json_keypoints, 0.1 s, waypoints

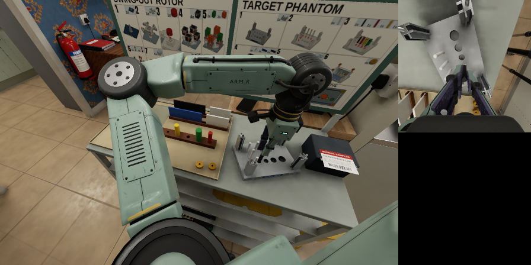R 416 -340 955, 0 0 -100, -84 55 0, 9. Base. Head -23 47. Camera 229 -31 1347, 63 -27 -73, -39 -92 0
{"arm": {"points": [415.9, -340.6, 1074.8, 428.3, -348.5, 954.8, 403.8, -332.4, 954.8]}, "base": [0.0, 0.0, 0.000], "head": [-0.401, 0.821]}

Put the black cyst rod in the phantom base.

{"arm": {"points": [417.5, -341.1, 1073.4, 425.1, -346.8, 953.4, 408.5, -335.7, 953.5]}, "base": [-0.1, -0.1, 0.001], "head": [-0.397, 0.820]}
